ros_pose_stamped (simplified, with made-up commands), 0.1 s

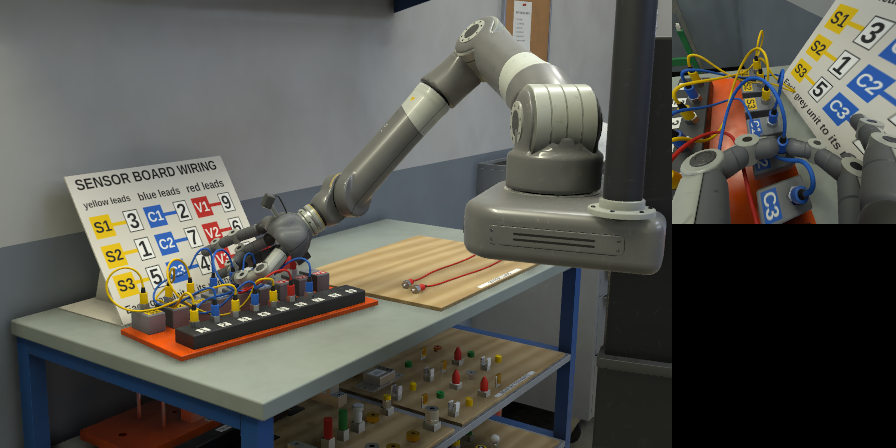R 659 -29 72, 62 57 -53, 73 -67 12, 7, tips 0 -18 158, 30 94 176, 0 12 160, -30 94 177. Base. Camera -159 1385 506, 38 -90 -20, -92 -39 1
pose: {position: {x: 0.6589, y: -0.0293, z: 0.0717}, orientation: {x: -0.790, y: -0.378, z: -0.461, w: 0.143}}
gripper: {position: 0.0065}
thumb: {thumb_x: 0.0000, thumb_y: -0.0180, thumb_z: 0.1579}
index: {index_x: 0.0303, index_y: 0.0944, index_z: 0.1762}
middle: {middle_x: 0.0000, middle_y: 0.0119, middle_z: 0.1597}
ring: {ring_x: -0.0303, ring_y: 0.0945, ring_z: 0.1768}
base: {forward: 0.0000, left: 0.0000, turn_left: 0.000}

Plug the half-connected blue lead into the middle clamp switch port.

pose: {position: {x: 0.6603, y: -0.0325, z: 0.0586}, orientation: {x: -0.791, y: -0.378, z: -0.459, w: 0.142}}
gripper: {position: 0.0000}
thumb: {thumb_x: 0.0000, thumb_y: -0.0078, thumb_z: 0.1528}
index: {index_x: 0.0303, index_y: 0.0944, index_z: 0.1759}
middle: {middle_x: 0.0000, middle_y: -0.0030, middle_z: 0.1517}
ring: {ring_x: -0.0303, ring_y: 0.0943, ring_z: 0.1768}
base: {forward: 0.0001, left: 0.0000, turn_left: 0.000}
